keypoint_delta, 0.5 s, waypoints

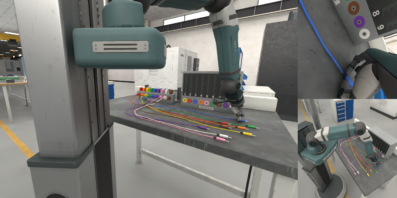R 486 262 690, 29 94 -20, 59 0 81, 6, tips 17 31 106, 21 59 107, 6 44 63. Base. Camera 260, 0 20 98, 100 0 0

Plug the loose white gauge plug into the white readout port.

R500501500497499494504500505t500499499i496507500m500499511 B500500500
